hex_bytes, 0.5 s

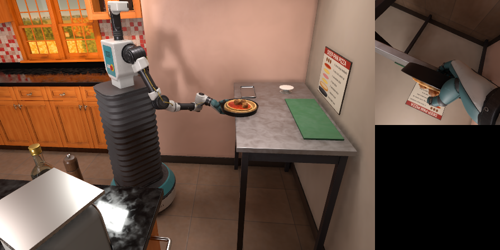R 248 715 1631, 80 -39 -45, 40 91 -8, 72, tips 15 3 124, 21 90 126, 4 90 126, -12 90 122, -28 92 108. Base. Camera 740, -2 46 89, 100 5 0

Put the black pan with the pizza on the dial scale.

8137DE7DB8008008004888008528068057C68018007BC7FE8007B57FD8017B3806800800800
